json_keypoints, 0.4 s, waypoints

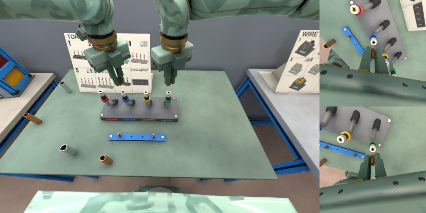R 474 -26 235, 1 0 -100, 52 -85 0, 10. L 471 154 234, -1 0 -100, 74 -67 -1, 10. Base. Camera 162 2 508, 59 1 -81, 2 -100 0
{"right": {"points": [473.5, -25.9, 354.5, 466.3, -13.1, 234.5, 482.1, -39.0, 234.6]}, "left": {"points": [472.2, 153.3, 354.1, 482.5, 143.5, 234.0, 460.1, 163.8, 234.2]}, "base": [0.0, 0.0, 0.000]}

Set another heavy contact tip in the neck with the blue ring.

{"right": {"points": [473.4, -26.0, 354.7, 468.9, -17.6, 234.7, 479.3, -34.6, 234.8]}, "left": {"points": [473.2, 153.3, 354.3, 480.4, 147.2, 234.3, 465.6, 160.6, 234.4]}}
